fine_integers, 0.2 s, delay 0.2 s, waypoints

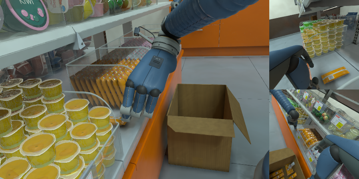R 547 -416 295, 1 0 -100, 82 58 1, 154, tips 26 -17 196, 37 167 198, 7 168 200, -22 168 194. L 718 139 56, 33 2 -94, -3 -100 -3, 28, tips 29 -37 177, 30 -112 180, 11 -70 119, -18 -65 106. Camera 500 713 395, 31 -87 -38, -95 -29 -9
54735,-41588,29462,14463,27848,66,15360,2637,-1741,19634,3706,16711,19848,702,16789,19958,-2201,16847,19370,71769,13866,5563,-30734,464,-5257,2790,2934,-3733,17724,3042,-11239,17959,1101,-6988,11945,-1848,-6478,10632

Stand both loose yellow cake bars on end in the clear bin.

54679,-41630,29454,14553,27856,101,15360,2630,-1731,19637,3712,16702,19851,695,16783,19960,-2208,16840,19372,76617,12269,3522,-31189,2535,-4361,2753,2993,-3750,17711,3041,-11252,17965,1095,-6958,11836,-1847,-6478,10574
